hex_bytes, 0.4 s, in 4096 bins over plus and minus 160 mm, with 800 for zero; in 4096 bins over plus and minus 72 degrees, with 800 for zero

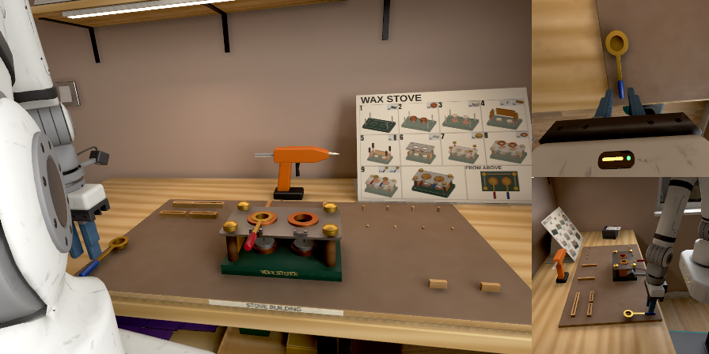R -336 273 496, 1 100 8, 98 0 -19, 26. Base. Camera 329, -2 30 95, 100 6 0

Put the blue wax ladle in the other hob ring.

7FE7FE836800800800C26800800800
